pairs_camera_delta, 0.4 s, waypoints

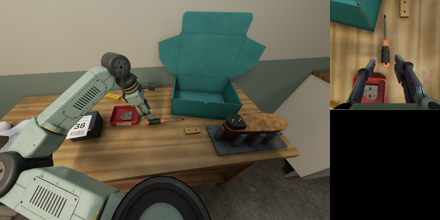R -80 7 552, 29 60 75, 12 75 -65, 50. Base. Head -4 46. Camera 499, 0 -69 -72

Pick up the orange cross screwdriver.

position x=+20 y=+44 z=+53 rotation rx=+0.0 ry=-0.3 rz=-0.3 | base forward=+0 left=+0 turn_left=+0.0 | head pan=-0.2 tilt=-0.1
